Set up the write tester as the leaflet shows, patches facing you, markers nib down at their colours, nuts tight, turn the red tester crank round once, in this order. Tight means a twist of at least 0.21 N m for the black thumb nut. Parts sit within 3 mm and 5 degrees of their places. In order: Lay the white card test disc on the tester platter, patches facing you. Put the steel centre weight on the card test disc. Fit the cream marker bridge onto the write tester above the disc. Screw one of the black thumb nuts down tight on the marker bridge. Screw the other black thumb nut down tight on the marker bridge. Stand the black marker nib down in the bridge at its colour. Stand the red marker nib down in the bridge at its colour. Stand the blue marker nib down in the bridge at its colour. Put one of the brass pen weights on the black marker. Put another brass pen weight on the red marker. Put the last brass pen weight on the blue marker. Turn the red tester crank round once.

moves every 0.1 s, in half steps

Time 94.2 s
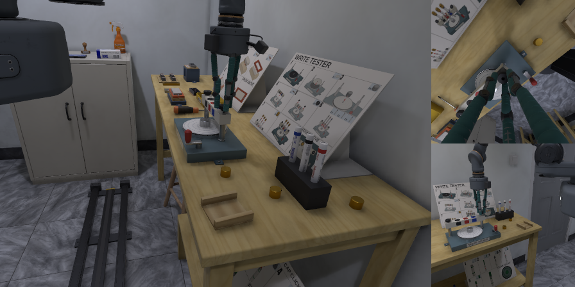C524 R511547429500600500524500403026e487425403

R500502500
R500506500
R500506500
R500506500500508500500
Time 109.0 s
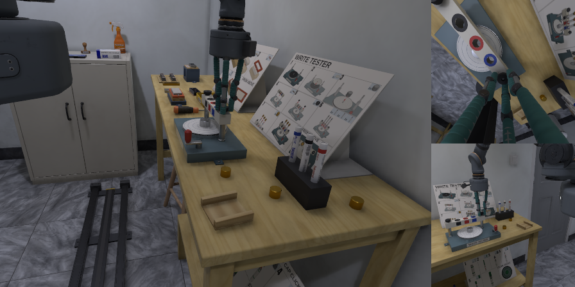C524 R511549429500600500596500527026e477434404

R500498500500610500500
R500498502500610500500
R500498502498610500500
R500498502498596500510
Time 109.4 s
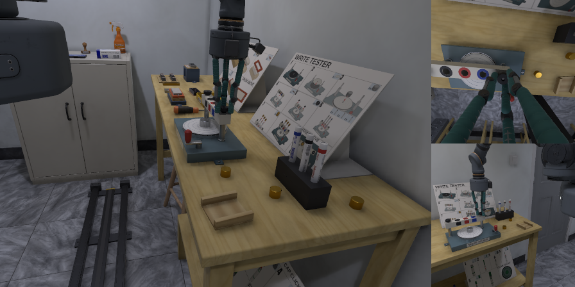C524 R511549429500600500581500441027e475436404

R500498502500516500500
R498498500500432500500
R500500498500396500500
R500502498500390500500
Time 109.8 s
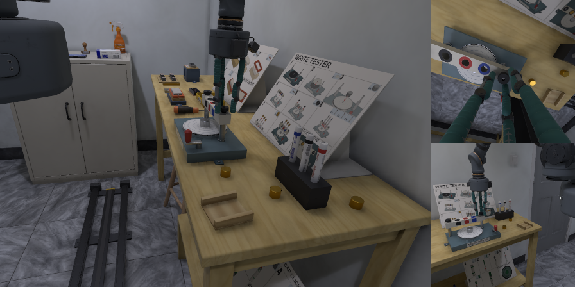C524 R511549429501600500600499492037e475434404

R500500500500390500500
R500500500502390500500
R500500500502392502500
R500500500500392502500
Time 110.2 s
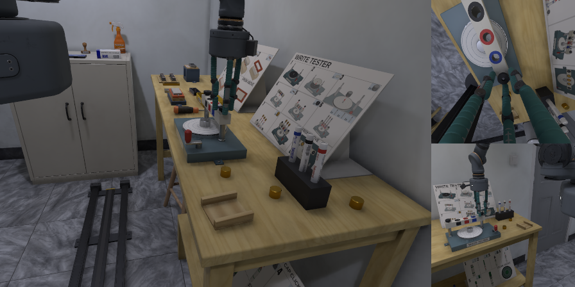C524 R511549429500600500573500569037e477433404

R500500500500390500500
R500500500502390500500
R500500500502392500500e504498499
R500500500500390500500
